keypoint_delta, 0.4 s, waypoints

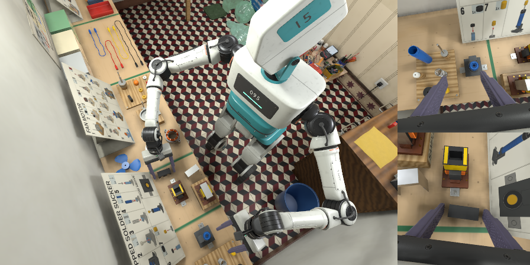R -114 1062 258, 16 90 -40, -93 0 -37, 89. L 156 917 -33, -38 90 -20, -47 0 88, 76. Camera 1887, 5 91 41, 100 -6 0

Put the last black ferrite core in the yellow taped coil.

R500500500467500487533500513 L500500500
